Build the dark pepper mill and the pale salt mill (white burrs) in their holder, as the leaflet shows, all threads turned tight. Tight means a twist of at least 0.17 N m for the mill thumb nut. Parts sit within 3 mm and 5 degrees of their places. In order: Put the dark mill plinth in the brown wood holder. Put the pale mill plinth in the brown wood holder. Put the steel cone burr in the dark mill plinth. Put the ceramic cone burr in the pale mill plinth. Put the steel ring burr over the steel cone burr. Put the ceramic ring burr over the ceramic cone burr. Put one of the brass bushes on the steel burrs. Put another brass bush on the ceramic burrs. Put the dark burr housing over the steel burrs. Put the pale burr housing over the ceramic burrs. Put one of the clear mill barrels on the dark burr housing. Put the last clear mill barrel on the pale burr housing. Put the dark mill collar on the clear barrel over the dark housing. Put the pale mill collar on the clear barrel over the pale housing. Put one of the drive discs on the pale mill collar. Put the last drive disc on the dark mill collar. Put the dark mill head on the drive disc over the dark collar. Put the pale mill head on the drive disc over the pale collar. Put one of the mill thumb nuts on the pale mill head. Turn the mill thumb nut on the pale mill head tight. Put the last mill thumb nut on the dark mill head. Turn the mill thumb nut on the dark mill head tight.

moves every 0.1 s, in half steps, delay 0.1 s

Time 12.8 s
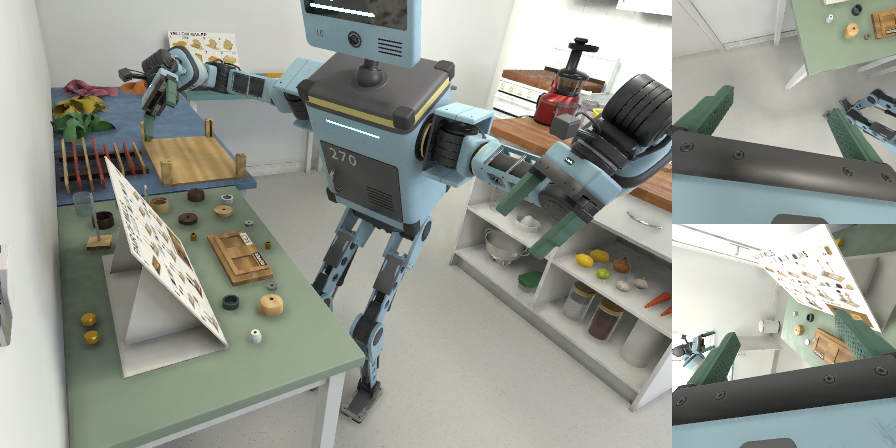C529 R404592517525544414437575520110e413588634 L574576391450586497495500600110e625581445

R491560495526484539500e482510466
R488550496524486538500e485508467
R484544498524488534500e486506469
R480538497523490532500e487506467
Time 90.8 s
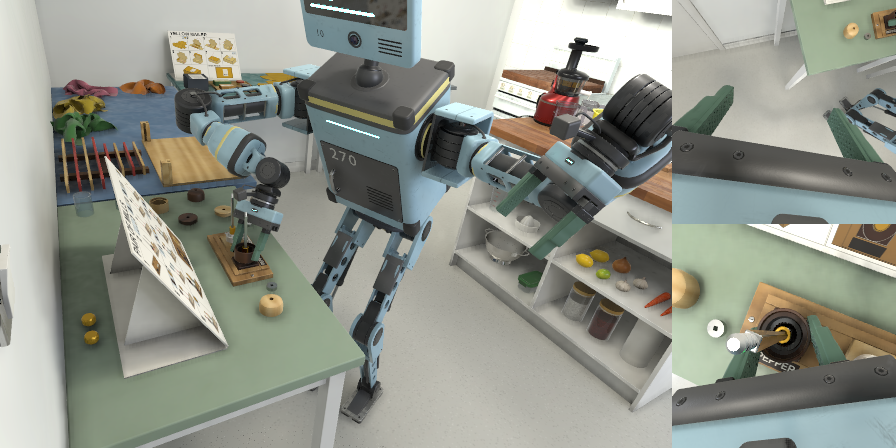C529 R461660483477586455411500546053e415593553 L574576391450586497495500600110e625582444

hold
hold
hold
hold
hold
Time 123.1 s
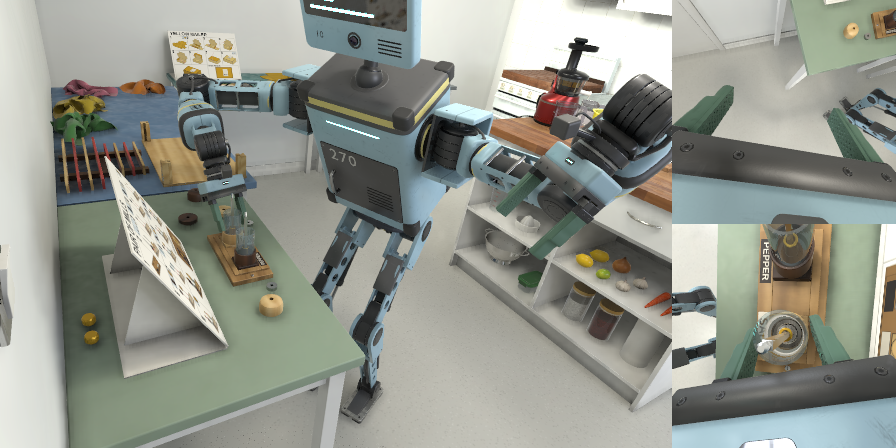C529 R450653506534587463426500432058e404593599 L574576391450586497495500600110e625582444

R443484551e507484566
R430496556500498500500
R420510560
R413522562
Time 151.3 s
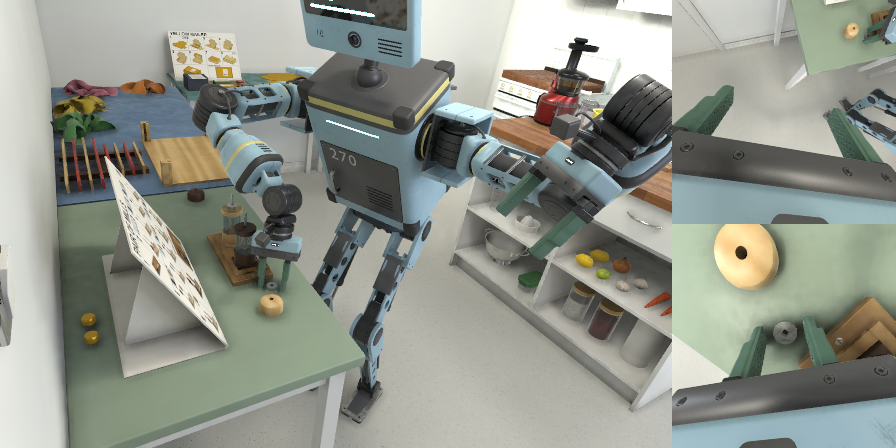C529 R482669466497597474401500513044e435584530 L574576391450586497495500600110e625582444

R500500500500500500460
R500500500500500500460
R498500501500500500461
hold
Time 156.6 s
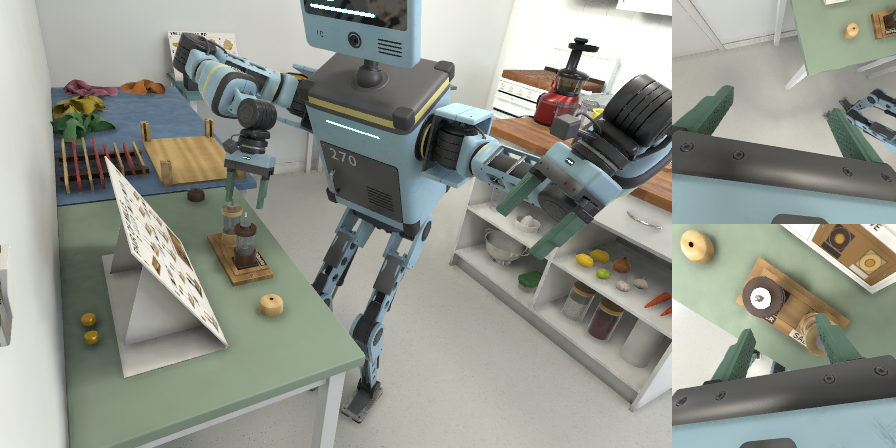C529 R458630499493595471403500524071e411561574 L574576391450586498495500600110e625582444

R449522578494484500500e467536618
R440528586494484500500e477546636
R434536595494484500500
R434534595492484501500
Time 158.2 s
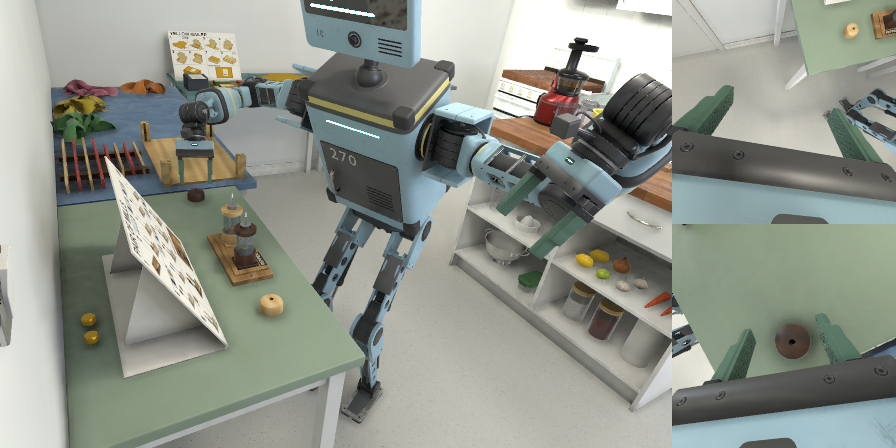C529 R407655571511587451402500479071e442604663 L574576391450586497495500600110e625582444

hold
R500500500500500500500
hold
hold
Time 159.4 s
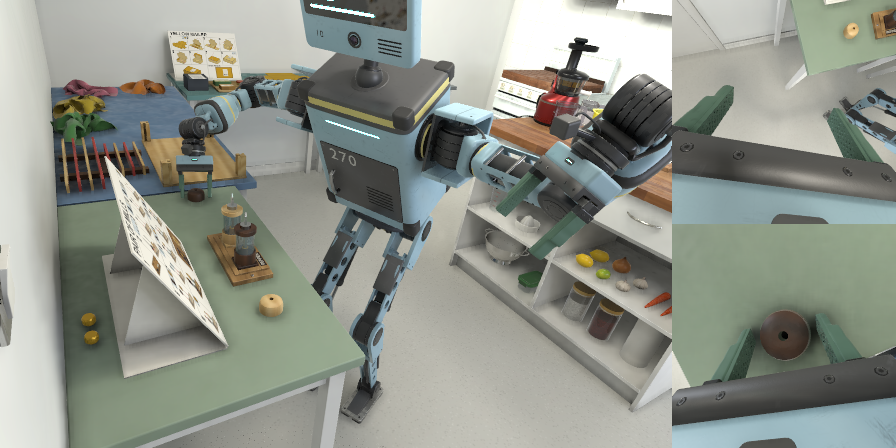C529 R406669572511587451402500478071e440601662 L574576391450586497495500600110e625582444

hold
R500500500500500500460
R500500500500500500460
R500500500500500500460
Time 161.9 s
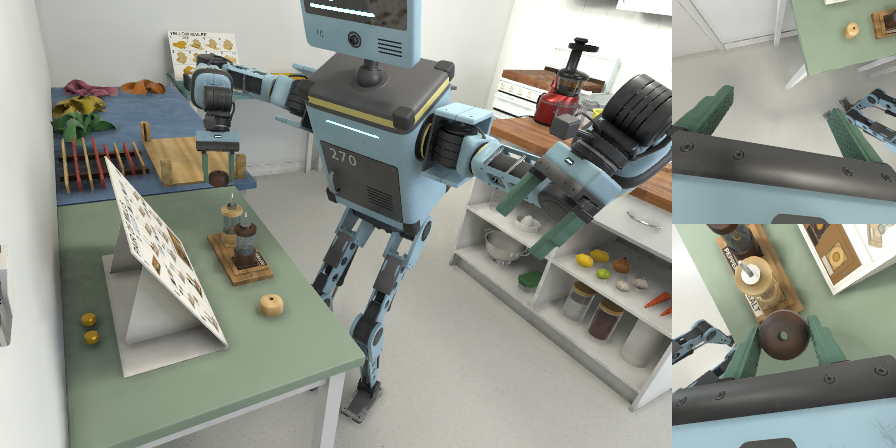C529 R440628521511587451402500478054e408577620 L574576391450586497495500600110e625582444

R550468420e486446387
R548482425500500500500e493458395
R544494427e501462399
R545502428
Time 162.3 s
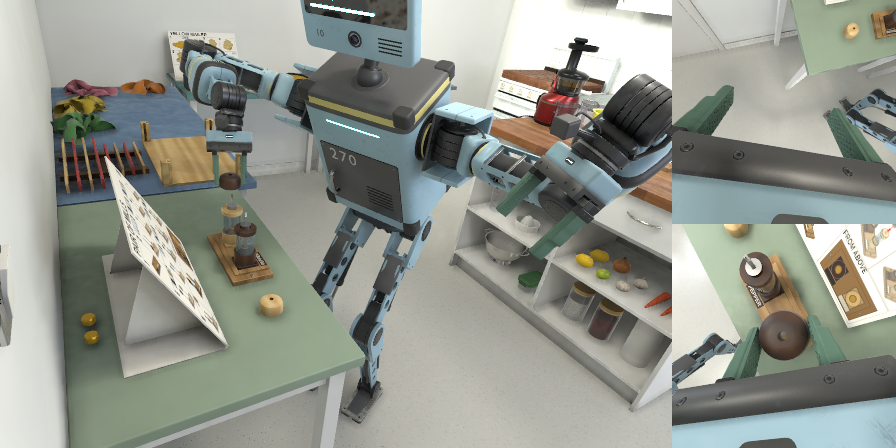C529 R451623504511587452402500478054e406566596 L574577391450586497495500600110e625582444

R538508440
R529512454
R516508474
hold
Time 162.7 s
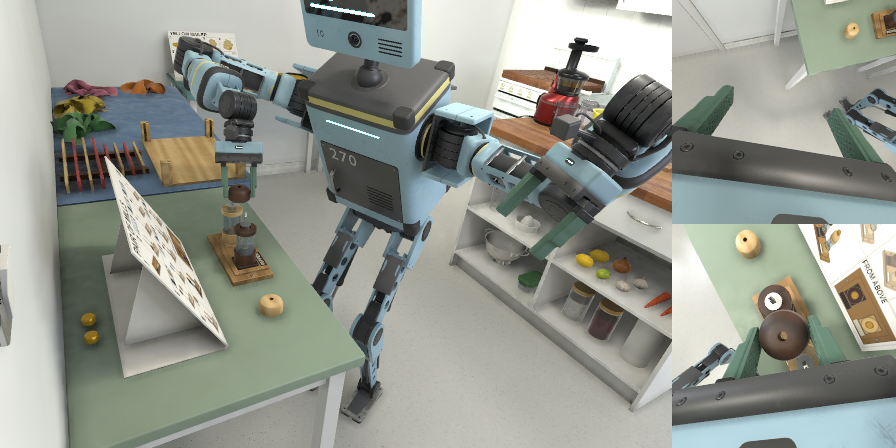C529 R457625494511587452402500478054e407564583 L574577391450586497495500600110e625582444

hold
hold
R509500479
R521502460
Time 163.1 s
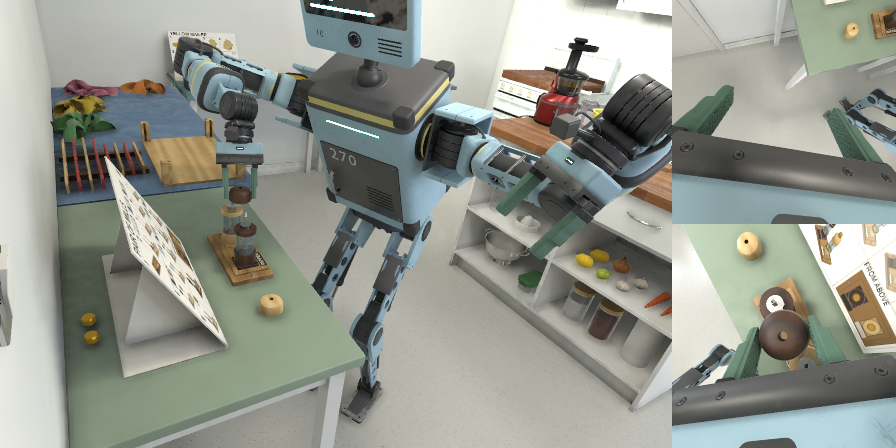C529 R458625492511587451402500478054e408564581 L574576391450586497495500600110e625582444

R525502454501500502500
R520500458e516488453
R513504473
R506510487
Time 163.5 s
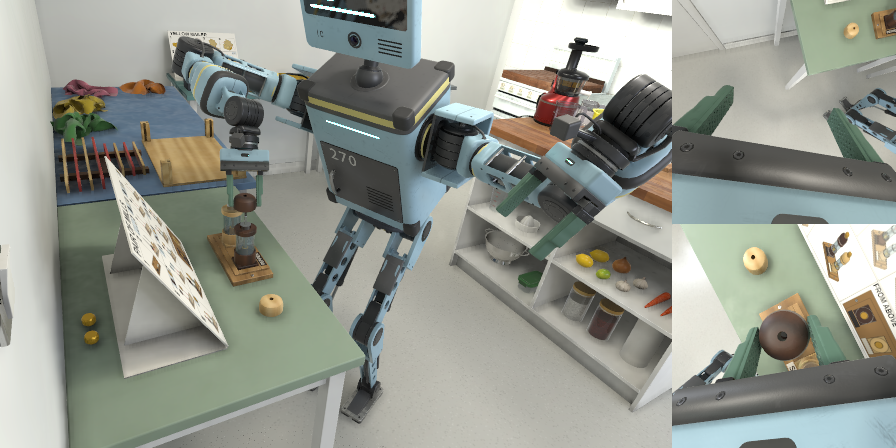C529 R462626484511587452402500478054e411563571 L574577391450586498495500600110e625582444

R502518495
R502526499
R501530502497500503500
R501530502496500506500
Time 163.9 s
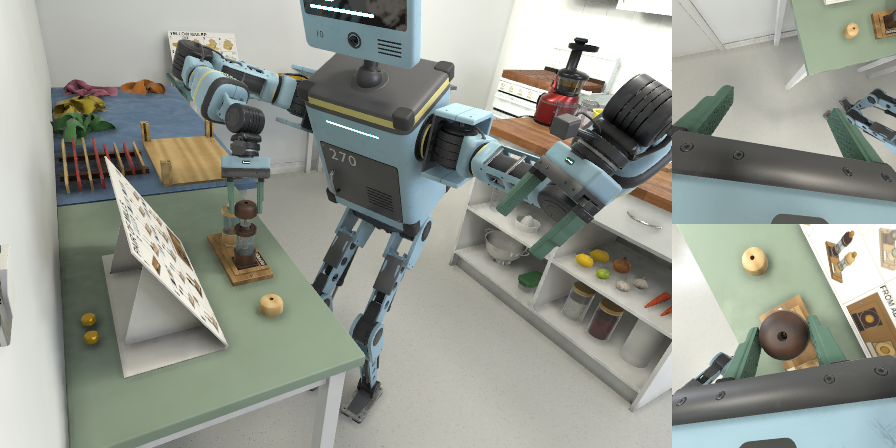C529 R463631483510587451402499478054e411565569 L574576391450586497495500600110e625582444

R503522501496500506500
R502516499
R501512502
R500510500
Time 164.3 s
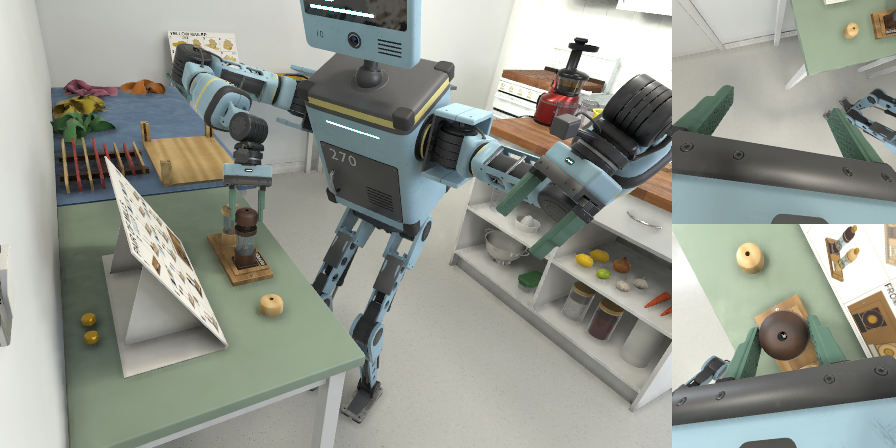C529 R463635483508586450403496478054e411567568 L574576391450586497495500600110e625582444

R500510500501500497500
R500510500502500495500
hold
hold
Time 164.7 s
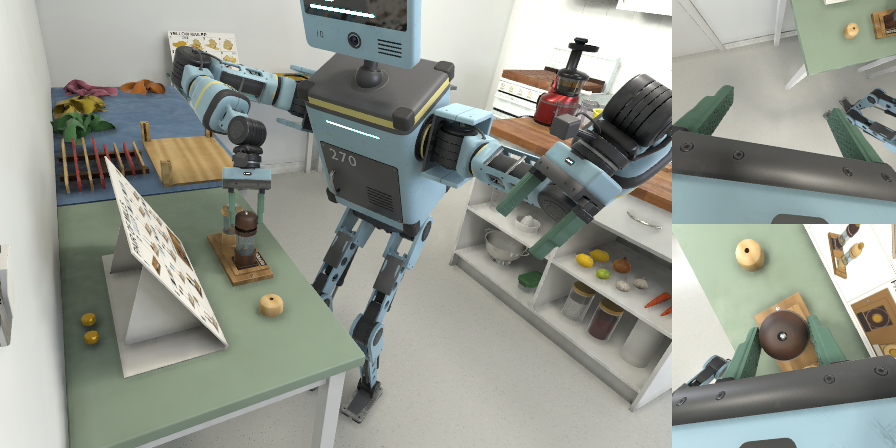C529 R463636483509586451402498478054e410569568 L574576391450586497495500600110e625582444

hold
R500502500502500499500
R499506498503500497500
R499508498
R500506500500500500513
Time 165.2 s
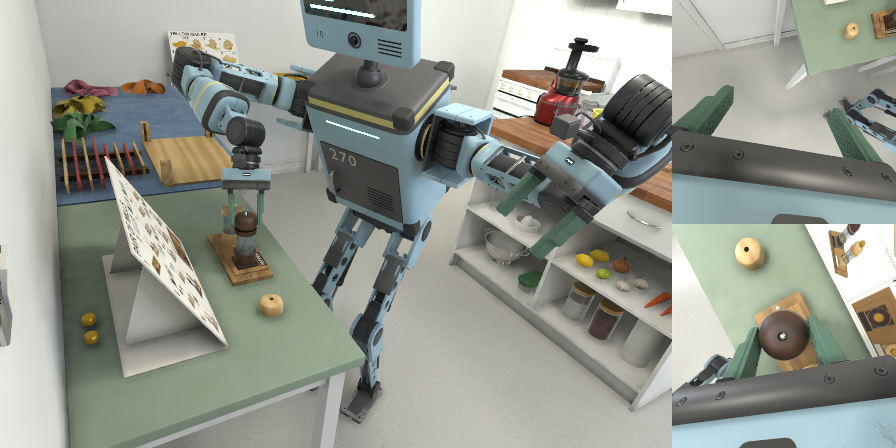C529 R463637483511587452402500478054e410569567 L574576391450586497495500600110e625582444

Re502492499
hold
R500500500
hold
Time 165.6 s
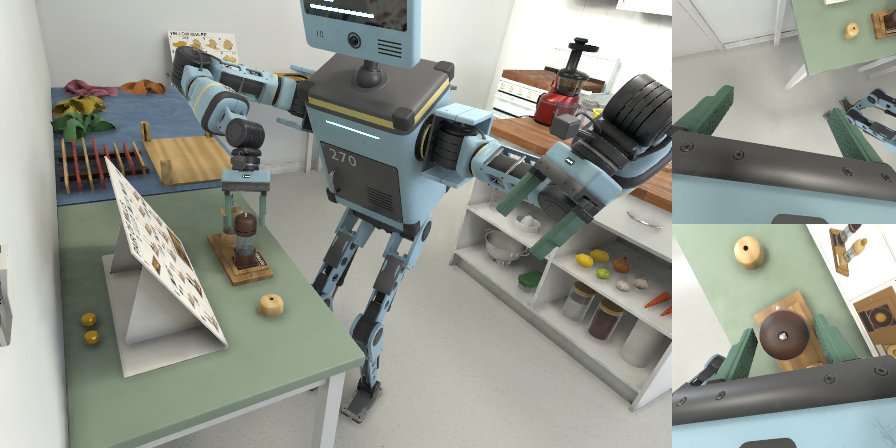C529 R463638483510587451402499478067e410568567 L574576391450586497495500600110e625582444

hold
hold
R498478512
R498458522500502500505
R501450519500508500500
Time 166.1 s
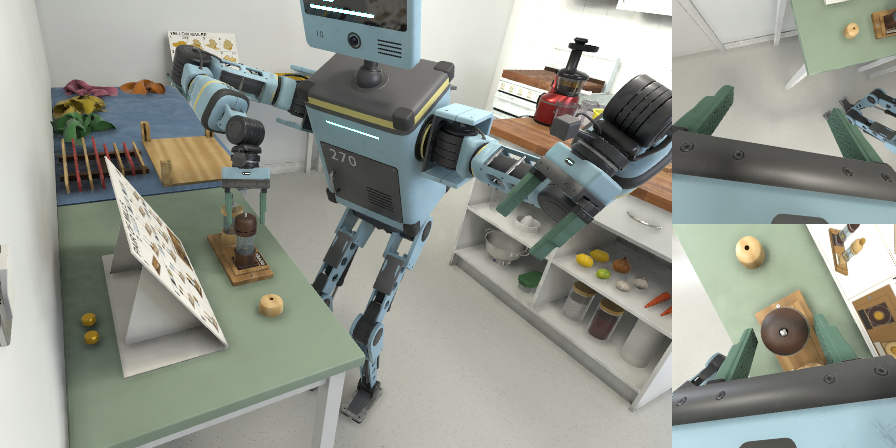C529 R462633485510587451402499479072e410566570 L574576391450586498495500600110e625582444

R507456506500514500500
R515468479500522500500
R524486458500530500500e528474441
R533504435500532500500e542482415
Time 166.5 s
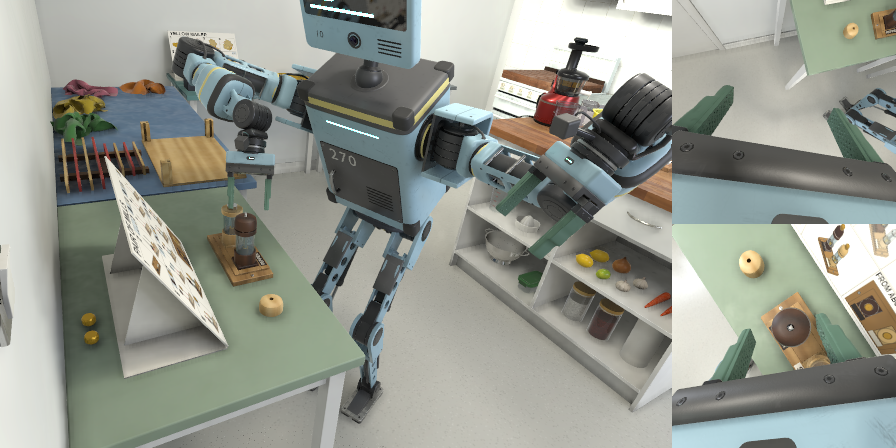C529 R465627482503587451400500494072e413561565 L574576391450586497495500600110e625582444

R537516421498532501500e553496400
R543528408498532501500e567510387
R546534400498532501500
R542538410498532501500
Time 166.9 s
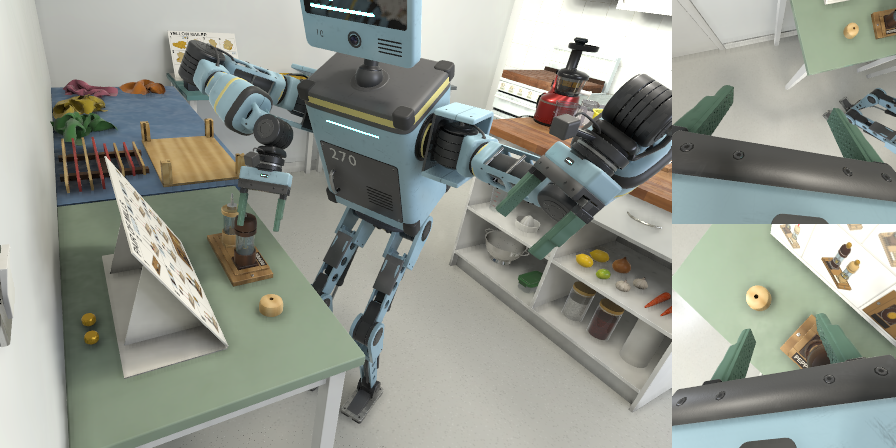C529 R475632463491587451402500518072e427563542 L574577391450586497495500600110e625582444

R535540426498532501500
R527544442498532501500
R521548455498532501500
R514556464498532501500e555532454
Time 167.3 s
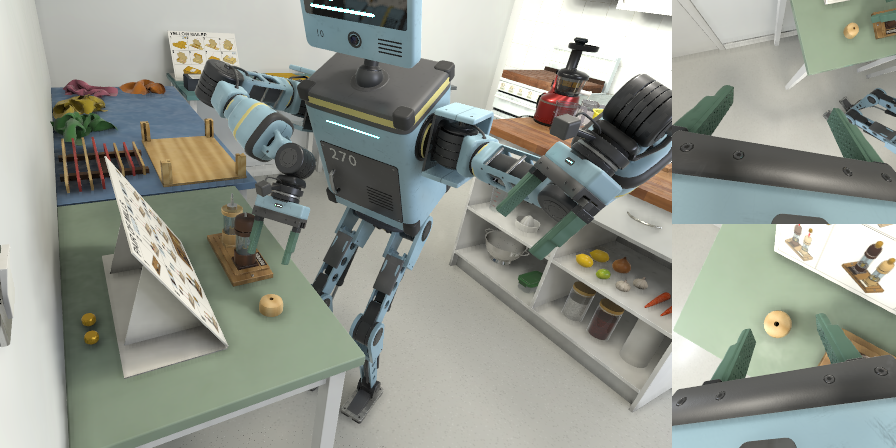C529 R481642450480587455409500541072e441570527 L574576391450586497495500600110e625582444

R510562472500530500500
R506560483500528500500
R502552493498522501500
R500530500498512501500
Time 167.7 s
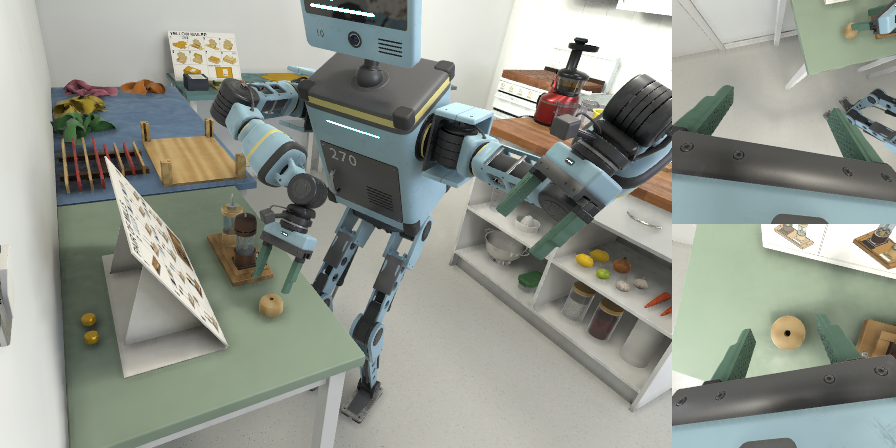C529 R483654446471587460419500559072e450578520 L574577391450586497495500600110e625582444

hold
hold
hold
R499526498
R502550499
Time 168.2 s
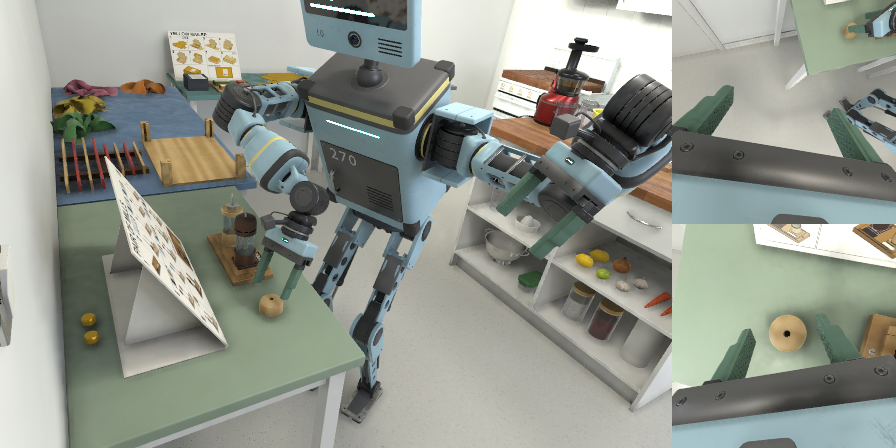C529 R483656446470586460420500560072e450580520 L574576391450586497495500600110e625582444

R503560501
R502550499
R500532500
R500516500
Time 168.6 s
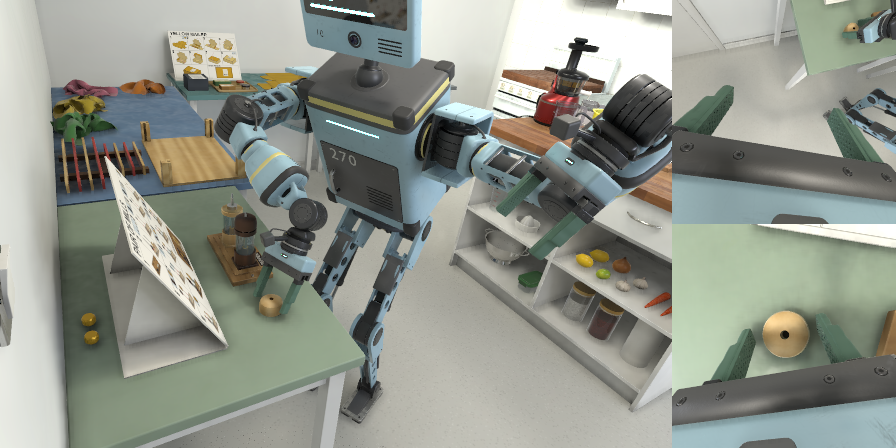C529 R483667446470587460420500560072e452587519 L574576391450586497495500600110e625582444

hold
hold
R500500500500502500460
R500500500500502500460
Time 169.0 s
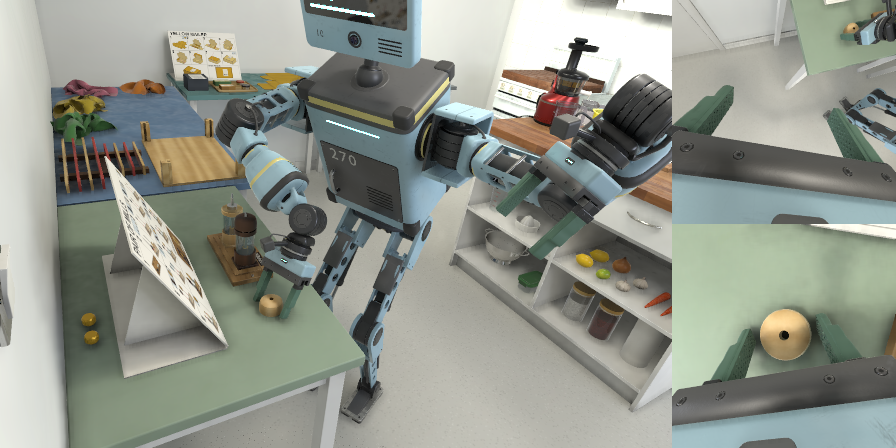C529 R483669446470587460420500560072e452588519 L574576391450586497495500600110e625582444

R500500500500500500460
R500500500500500500460
R500500500500500500490
R500500500500500500490
R500500500500500500490
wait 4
R499474503501498502500
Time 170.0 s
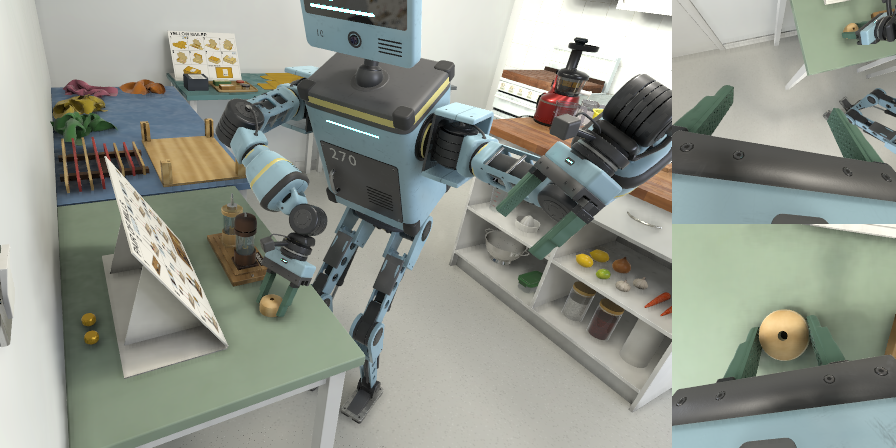C529 R483669446470587460421500561052e452588519 L574576391450586497495500600110e625582444

R498446505501494502500e488456507
R496426510500486500500
R495420515501476497500
R489420522502470499500
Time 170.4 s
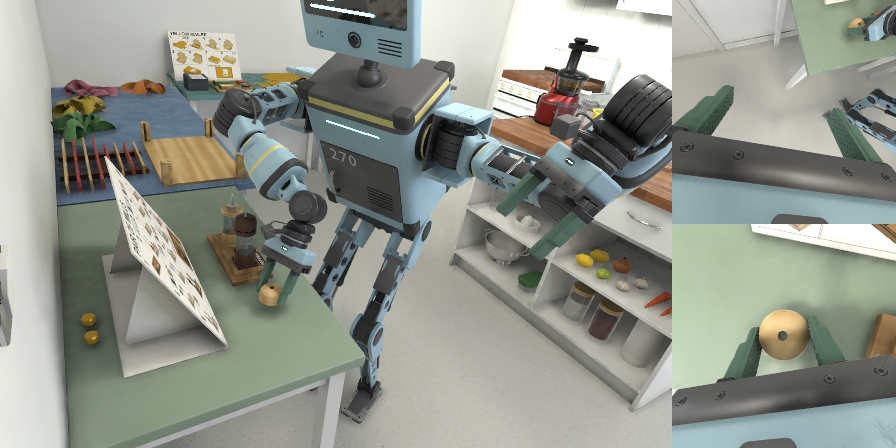C529 R482657447472586458416500555052e447578522 L574576391450586498495500600110e625582444

R486426529500466500500
R484432541500464500500
R478430552502464499500e436448566
R470432566502466499500e434450578
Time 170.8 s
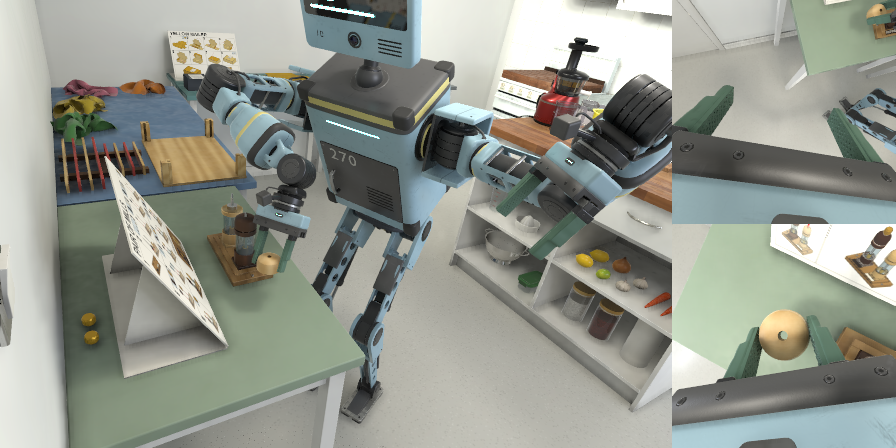C529 R479641455484586452405500531052e434566534 L574576391450586498495500600110e625582444

R466436576502466499500e434454589
R462436584502464499500e433462602
R460438585502464499500e437470611
R464446579501466497500
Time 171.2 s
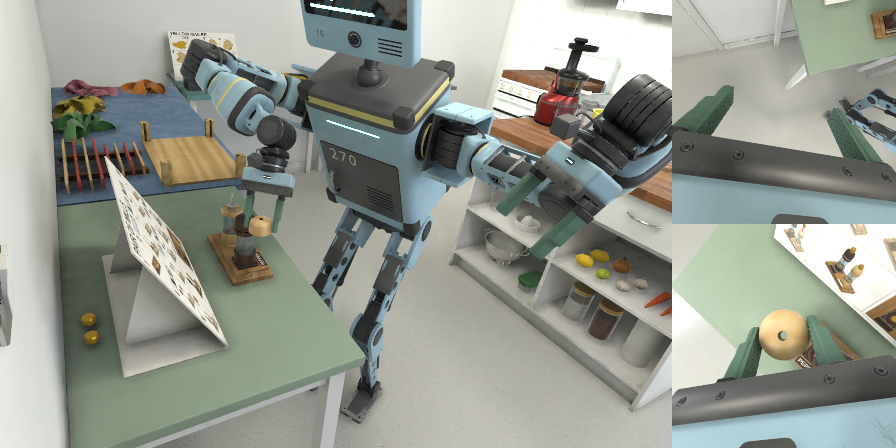C529 R471626471497586450400499506052e419558555 L574576391449586498495500600110e625582444

R470456572501466497500
R471468567502464499500
R471478567502464499500
R472488569502464499500
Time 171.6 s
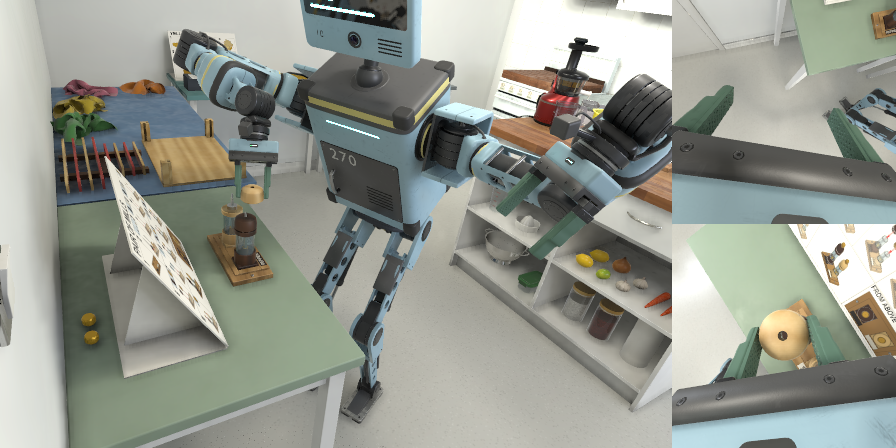C529 R465617487510586450402500479052e410559576 L574576391450586498495500600110e625582444

R472498569502464499500
R472508569502464499500e482532585
R471516567502464499500e487536581
R473524567502464499500e490542577
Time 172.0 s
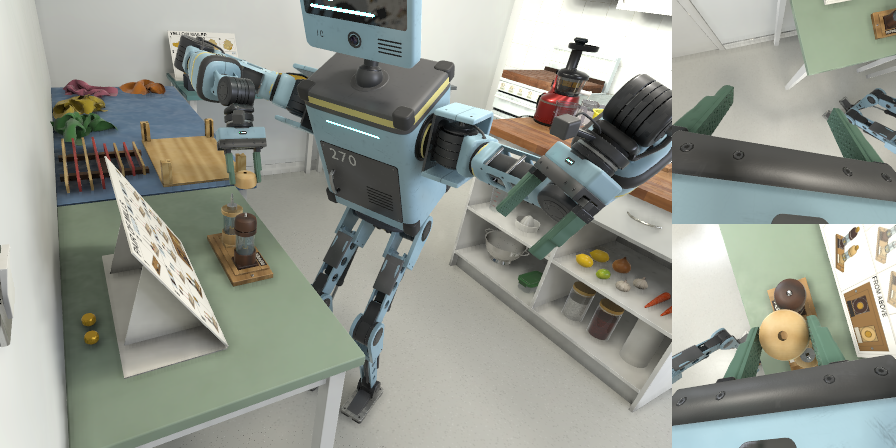C529 R458617502522586455411500455052e406567595 L574576391450586498495500600110e625582444

R473532567502464499500e495542573
R476532559500470500500e500536560
R484528545500476500500e502524544
R491516525500486500500e503514523
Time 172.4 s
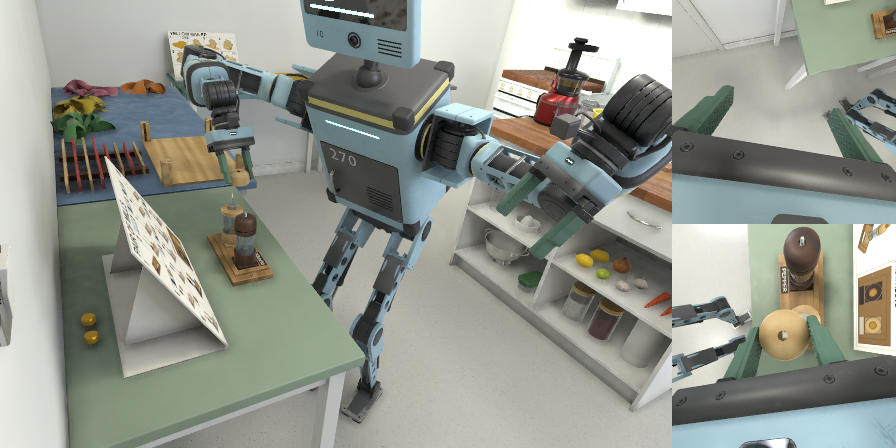C529 R452624515532586461424499435052e405574608 L574576391450586497495500600110e625582444

hold
hold
hold
R496502478
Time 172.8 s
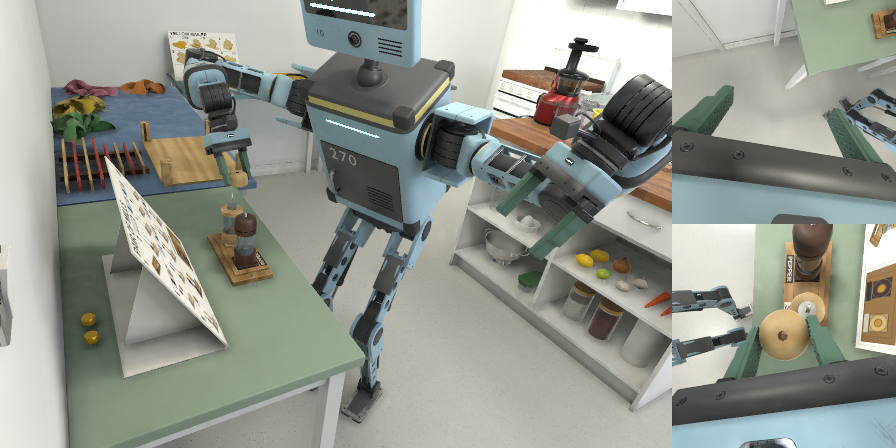C529 R452625517534587463426500432052e406575609 L574577391450586498495500600110e625582444

R495502459
R494502453
R494500457
R495504472
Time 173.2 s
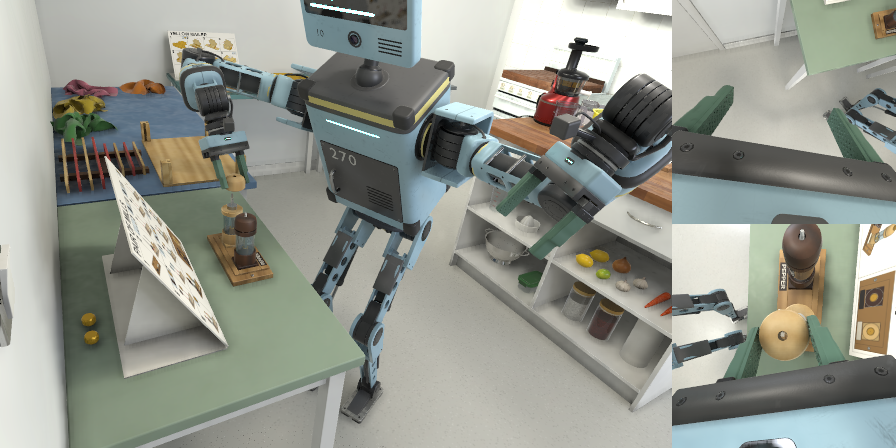C529 R451626509534587463426500432052e405574600 L574577391450586497495500600110e625582444

R499512486
R500520496
R500526500
R500528500501500497500
